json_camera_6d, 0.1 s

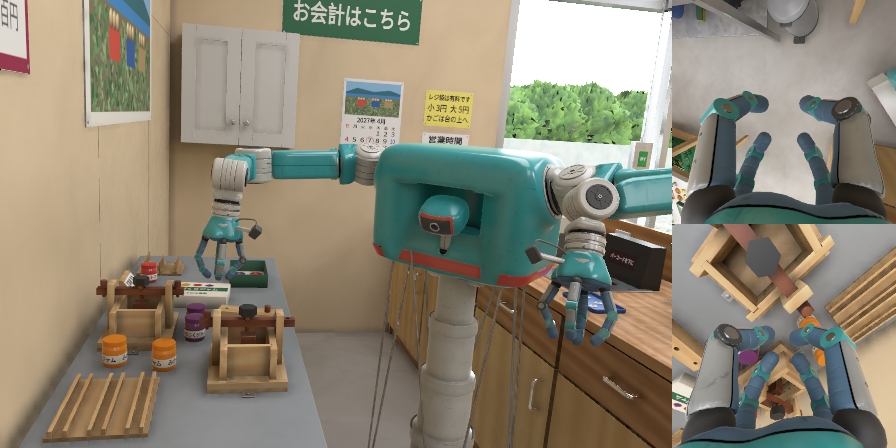R -253 108 1208, -13 99 8, -96 -11 -26, 28, tips 0 -21 122, 17 0 121, 0 20 121, -17 0 120. L 365 169 862, -21 95 -22, -84 -6 54, 44, tips 0 29 123, 29 0 123, 0 -29 123, -29 0 123. Base. Camera 1332, 6 -98 -19
{"right": {"position": [-0.253, 0.108, 1.208], "rotation": [0.246, 0.115, -0.962, -0.960, -0.106, -0.258], "gripper": 0.028, "thumb": [0.000, -0.021, 0.122], "index": [0.017, 0.000, 0.121], "middle": [0.000, 0.020, 0.121], "ring": [-0.017, 0.000, 0.120]}, "left": {"position": [0.365, 0.169, 0.862], "rotation": [-0.503, -0.296, -0.812, -0.838, -0.061, 0.542], "gripper": 0.044, "thumb": [0.000, 0.029, 0.123], "index": [0.029, 0.000, 0.123], "middle": [0.000, -0.029, 0.123], "ring": [-0.029, 0.000, 0.123]}, "base": [0.000, 0.000, 0.000]}

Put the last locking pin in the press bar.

{"right": {"position": [-0.238, 0.112, 1.253], "rotation": [0.331, 0.088, -0.940, -0.921, -0.189, -0.342], "gripper": 0.025, "thumb": [0.000, -0.019, 0.121], "index": [0.014, 0.000, 0.120], "middle": [0.000, 0.015, 0.119], "ring": [-0.014, 0.000, 0.119]}, "left": {"position": [0.364, 0.169, 0.862], "rotation": [-0.503, -0.297, -0.812, -0.838, -0.061, 0.542], "gripper": 0.045, "thumb": [0.000, 0.029, 0.123], "index": [0.029, 0.000, 0.123], "middle": [0.000, -0.029, 0.123], "ring": [-0.030, 0.000, 0.123]}, "base": [0.000, 0.000, 0.000]}
